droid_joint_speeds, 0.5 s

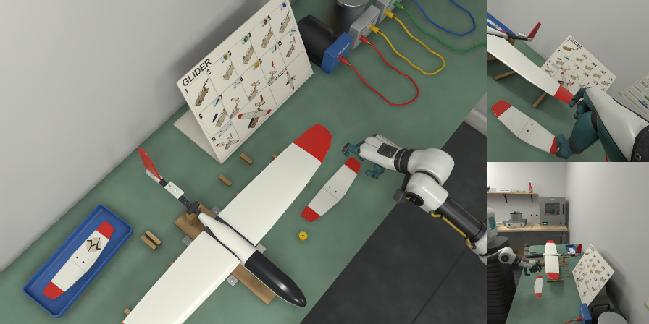R joints 4 45 111 46 -54 2, 513 -371 138, 29 8 -95, 93 22 30, 40, tips 15 9 116, 16 84 117, 6 44 75, -10 40 66, -21 40 59. Torso joints 417. Base. Camera 264 287 1441, 31 -30 -90, -65 -76 3

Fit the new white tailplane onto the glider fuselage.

[0.33, -0.48, -0.51, -0.32, -0.53, -0.38, 0.61, -0.002, 0.000, -0.002, 0.000, -0.002, -0.001, 0.000, 0.000, 0.000, 0.000, 0.000, 0.000, 0.000, 0.000, 0.000, 0.000, 0.000, 0.000, 0.000]
